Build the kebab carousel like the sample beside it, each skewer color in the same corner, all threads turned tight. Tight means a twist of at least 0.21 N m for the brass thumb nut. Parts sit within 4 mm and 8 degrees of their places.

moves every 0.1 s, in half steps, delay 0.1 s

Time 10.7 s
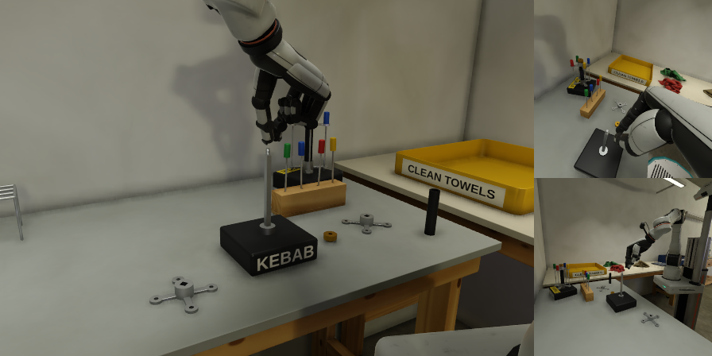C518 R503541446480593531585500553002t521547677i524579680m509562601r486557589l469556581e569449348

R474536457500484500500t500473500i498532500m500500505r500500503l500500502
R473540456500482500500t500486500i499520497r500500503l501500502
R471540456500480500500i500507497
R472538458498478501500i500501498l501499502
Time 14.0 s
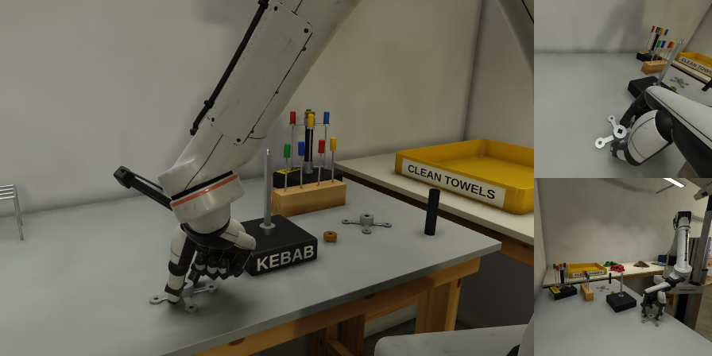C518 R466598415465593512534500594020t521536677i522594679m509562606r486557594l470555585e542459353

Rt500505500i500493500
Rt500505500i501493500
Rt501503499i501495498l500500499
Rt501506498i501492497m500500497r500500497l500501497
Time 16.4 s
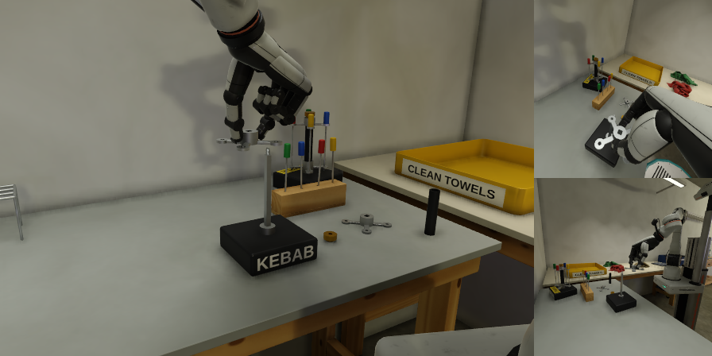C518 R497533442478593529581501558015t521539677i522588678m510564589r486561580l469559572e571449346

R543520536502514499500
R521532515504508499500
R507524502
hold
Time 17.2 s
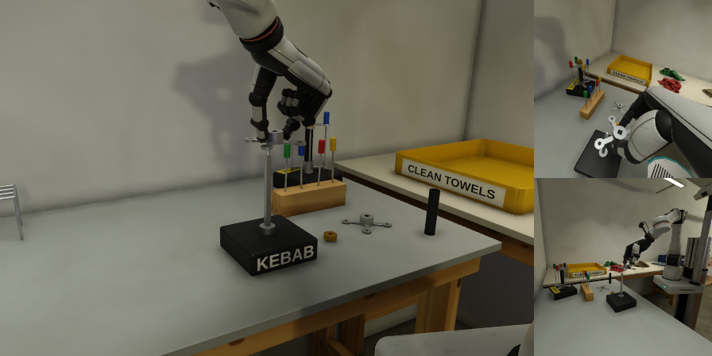C518 R505538449481593532586500550015t521539677i522588678m510564589r486561580l469559572e569449348

R487504535498496501500
R487514537498496501500
R491520527499496502500
R497520511
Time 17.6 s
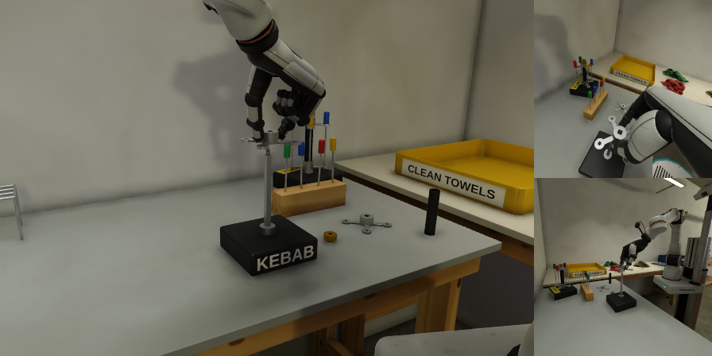C518 R502541455481594530585501552015t521539677i522588678m510564589r486561580l469559572e565451353

R501516502
R503510497
hold
R504498499
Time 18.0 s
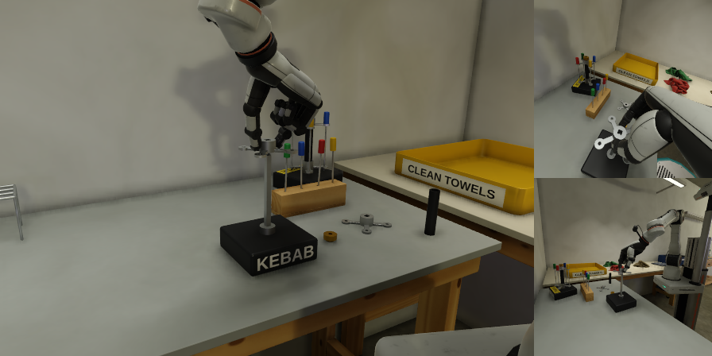C518 R501544456480593530585502553015t521539677i522588678m510564589r486561580l469559572e564451354

hold
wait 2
R501518498
R502544499
R502570499
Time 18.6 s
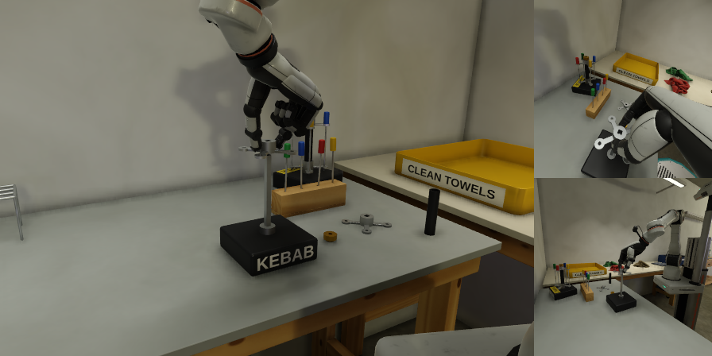C518 R501547456480593529585502553015t521539677i522588678m510564589r486561580l469559572e563451355

R502586499
R502598499
R502598499
R502586499
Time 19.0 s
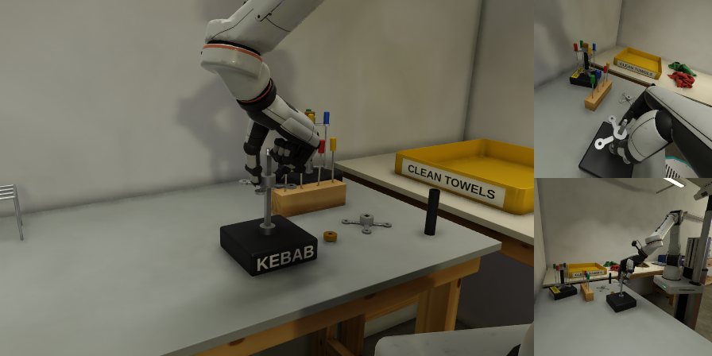C518 R501567456480593530585502553015t521539677i522588678m510564589r486561580l469559572e556455361

R502570499
R504548499500496500500
R504532499
R502516499
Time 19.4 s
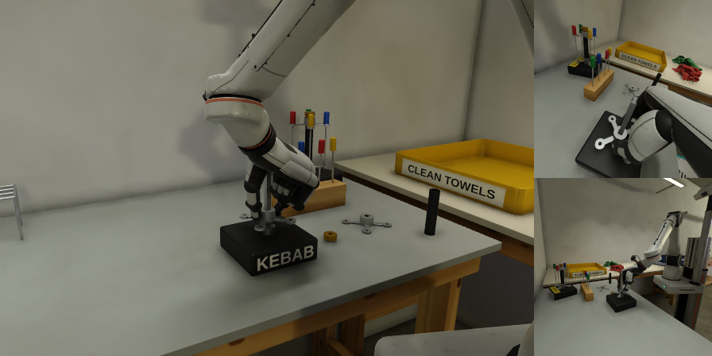C518 R501581456479593529584502554015t521539677i522588678m510564589r486561580l469559572e551458364

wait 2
R502498499
Rt501509498i501493498
R499500498t500503499i500498499
Rt500499500i500501500
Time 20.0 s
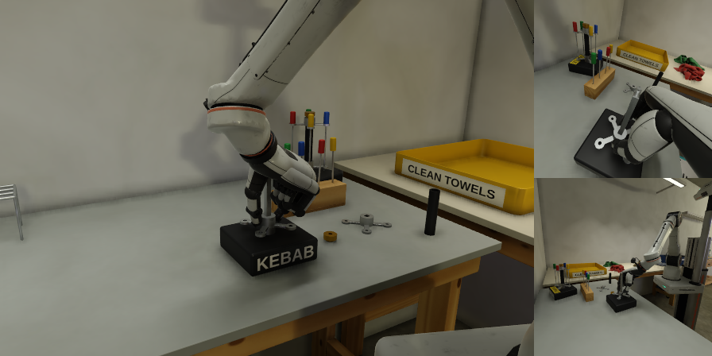C518 R501583456479593529584502554015t521540676i522588678m510564589r486561580l469559572e551458365

R499500496t500498500i500501500
R499498496t500498500i500501500
Rt500497500i500502500
R503494497t500494500i500506500m500499502r500499502l500499502
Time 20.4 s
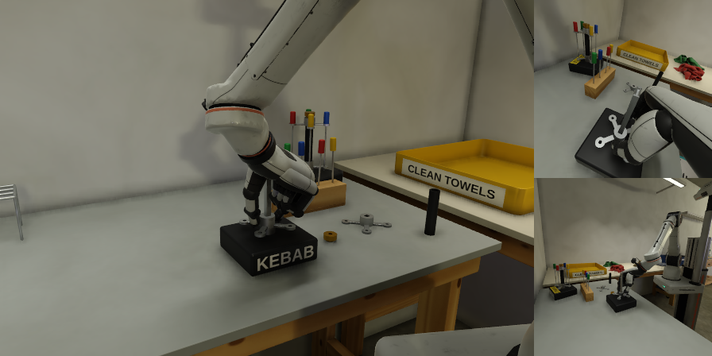C518 R501583456479593529584502554019t521537676i522591678m510564589r486561580l469559572e550458365

R511482489t501490500i500514499m500500503r500496504
R525470479t501490500i500514500m499498510r500498508l501497507
R541456470t500495500i499509500m499499508r500499506l501498505
R556450470500504500500i500502500m499500509r500500504l501497505
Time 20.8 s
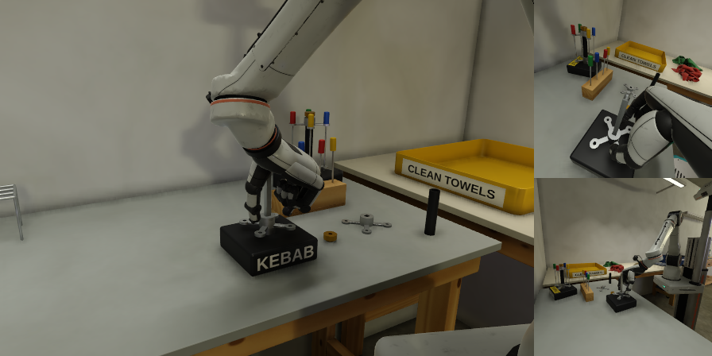C518 R505577452479593529584502554036t522527676i521606678m509562598r486558587l469556578e557454360

R579454486500508500500m500500507r500500503l501498504
R601466505500510500500m500499505r500500503
R611476519499514498500m500500503r500500503l501500503
R613480525499516498500m500500502r500500503
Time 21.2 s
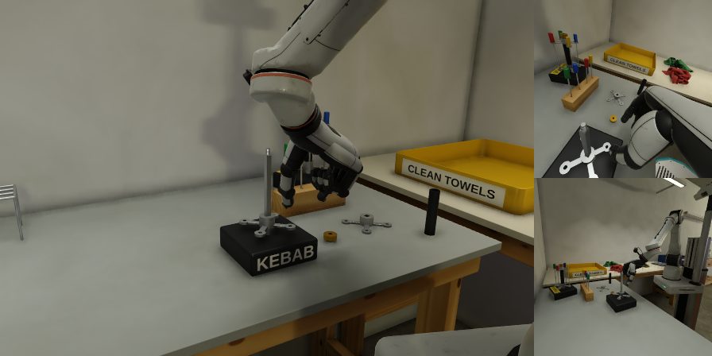C518 R525569452481593531588502548035t521527676i522606678m509562604r486557591l470554582e569450352

R612482529499518498500r500500503l500501502
R610484530499518498500
R610486532499520496500l500501501
R611490534501520496500
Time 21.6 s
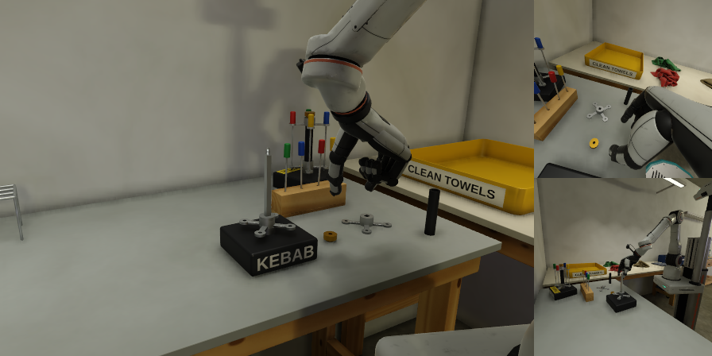C518 R549566459485594532593502537035t521527676i522606678m509562606r486557594l470555584e576448350

R609492534501520496500
R610492536501520496500
R608494539501518498500
R606498539501516498500
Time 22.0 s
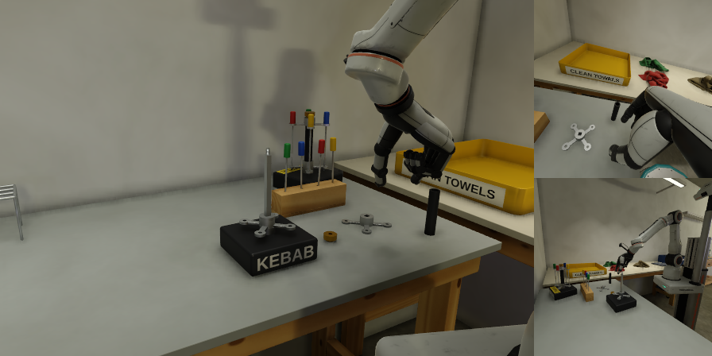C518 R573564467490594533597502524035t521527676i522606678m509562606r486557594l470555584e578449352

R604502540501514496500
R591506537501512496500
R565514532501508498500
R537520523501506498500
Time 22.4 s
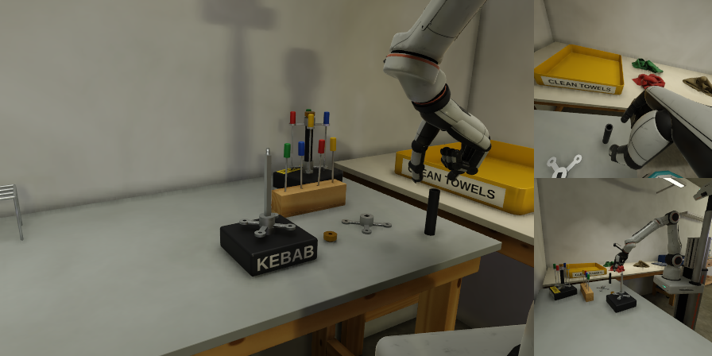C518 R592566475493594533599501517035t521527676i522606678m509562606r486557594l470555584e580450359

R514512513
hold
R500498500
hold
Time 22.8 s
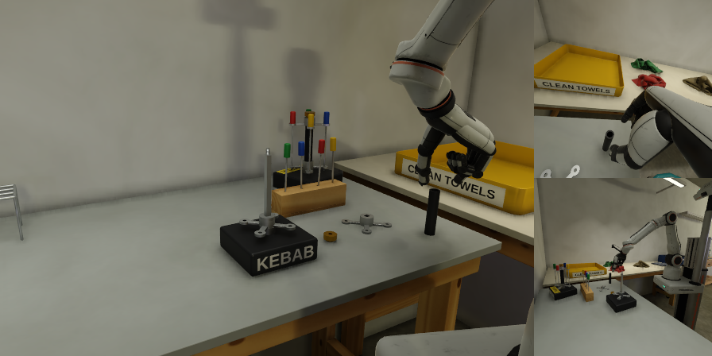C518 R594568477495594534599500515035t521527676i522606678m509562606r486557594l470555584e579451362

R500502500t500503500i499498500
R499514504t500505500i499496500
R499526513t500505500i500496500
R498536517t500504500i500496500
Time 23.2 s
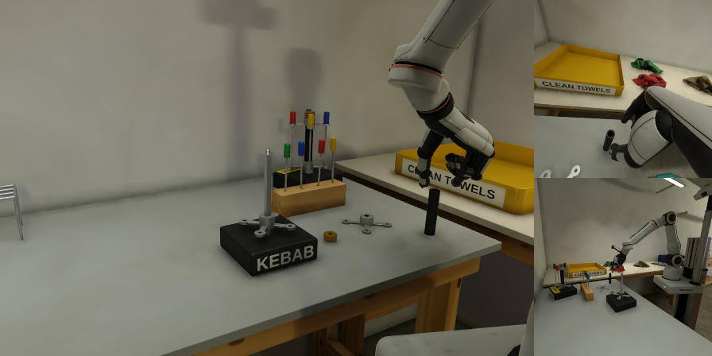C518 R593571478495594534599500515030t521531677i521603678m509562605r486557594l470555584e579452365

R498536517t500504500i500496500
R497534513t500504500i500496500
R499528511t500504500i500496500
R500520506t500504500i500496500
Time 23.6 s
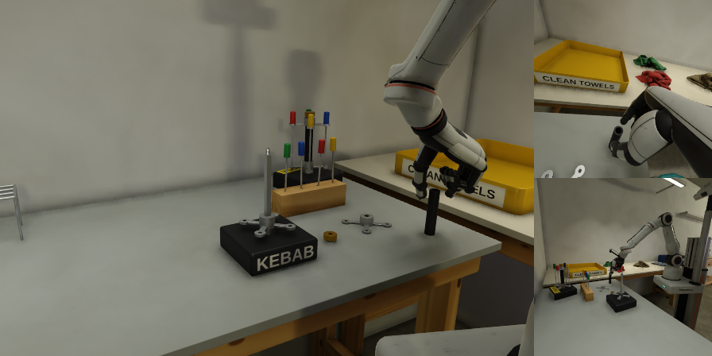C518 R593579482495594533599500515023t521536677i522599678m509562605r486557594l470555584e578454372

R501512502t500504500i500496500
Rt500504500i500495500
Rt500504500i500495500
Rt500504500i500495500
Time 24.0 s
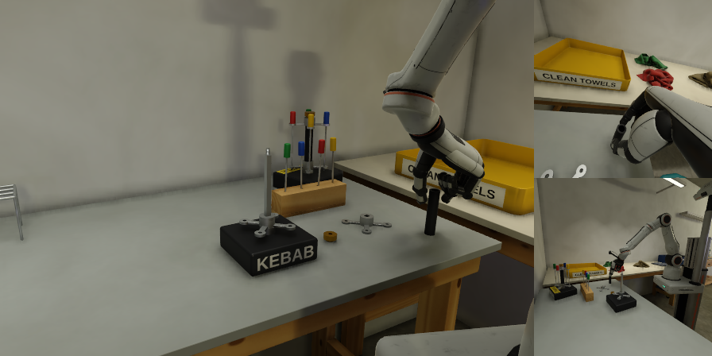C518 R593581482495594534599500515016t521540677i522594678m509562605r486557594l470555584e577455373

Rt500504500i500495500
Rt500504500i500495500
Rt500504500i500495500
Rt500504500i500495500
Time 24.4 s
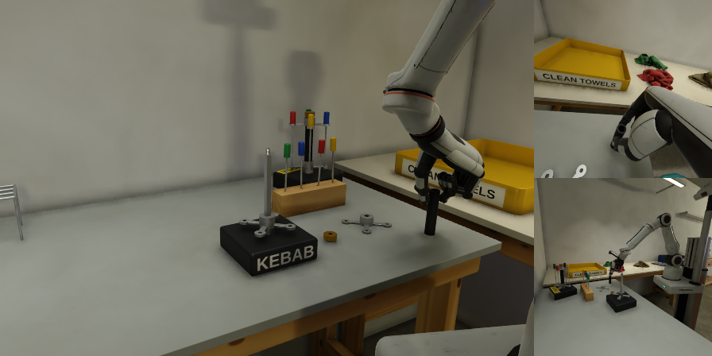C518 R593580482495594534599500515008t522545677i522588678m509562606r486557594l470555584e577455373

Rt500501500i500497500
Rt500503499i500496499m500500499r500500499
Rt500507498i501493498m500500496r500500496l500501497
Rt500510497i501491497m500499495l501501496
Rm500500495r500500496
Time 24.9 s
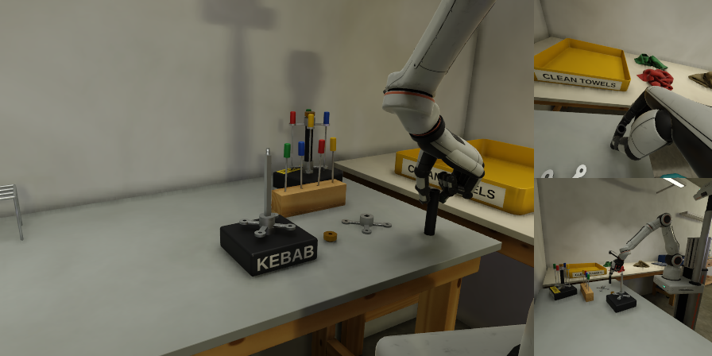C518 R593580482495594534599500515007t522546677i522586678m509562603r486558591l469556583e577455373

Rt501511497i502490497m500500495r500500496l501501496
Rm500500496r500500496
Rm500500496r500501496l501501497
Ri501490497m500500496r500501496l500501497
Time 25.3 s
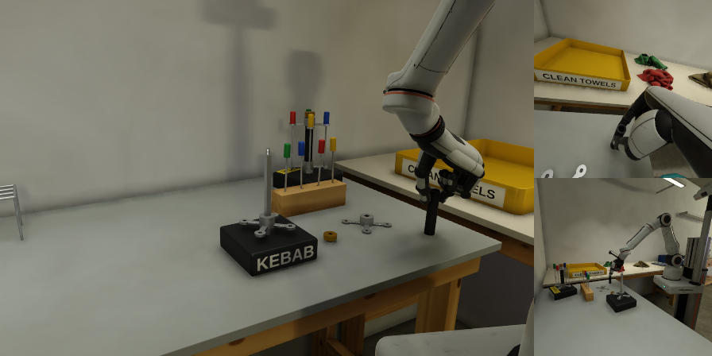C518 R593580482495594534599500515006t521547676i523586678m509562597r486558586l470557578e577455373

hold
Rm500500496r499501496l500501497
hold
R501494498m500501496r499501497l500501497
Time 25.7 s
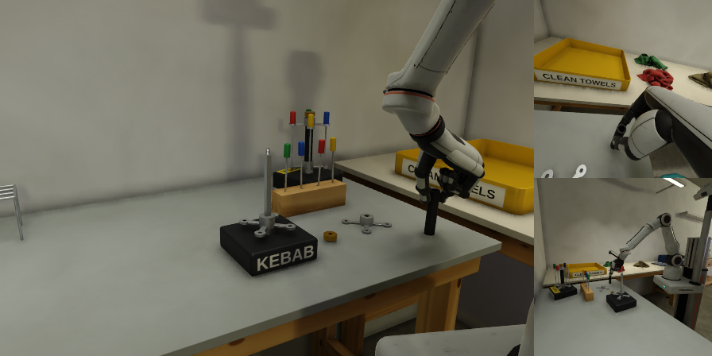C518 R593580482495594534599500515006t521547676i522586678m509562593r486559582l470559574e577455373

R501474498
R497450497m500501498r500502498
R476428490500496500500
R452418482500490500500
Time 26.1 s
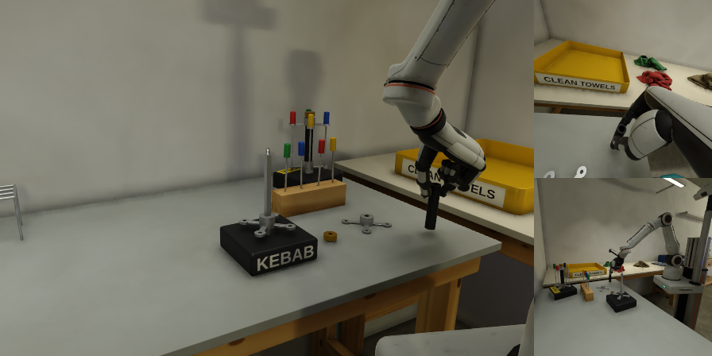C518 R592573482495594534599500515007t521547676i522586678m509564590r486560579l469559572e578452367

R428418472500486500500
R414424468498484501500
R407430465498480501500
R404432466499476502500
